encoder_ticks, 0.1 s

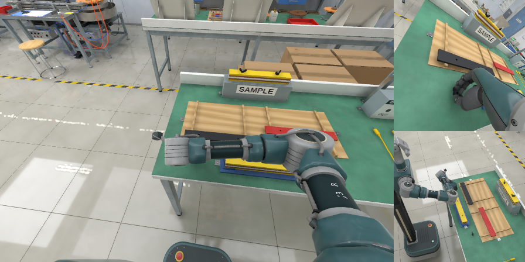R joints 69 13 -97 110 36 -107 121, 443 64 11, -1 0 -100, 90 -44 0, 7, tips 16 36 124, 24 59 125, 7 56 125, -10 40 64, -21 39 57. Torso joints 662. Base. Camera 129 10 572, 62 10 -78, 16 -99 0
2835,2192,944,3297,2458,827,3425,7,16,36,124,24,59,125,7,56,125,-10,40,64,-21,39,57,662,0,0,2048

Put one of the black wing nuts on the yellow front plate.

2884,2203,942,3333,2500,831,3424,0,16,44,121,23,54,123,6,51,123,-10,40,61,-20,39,56,662,0,0,2048
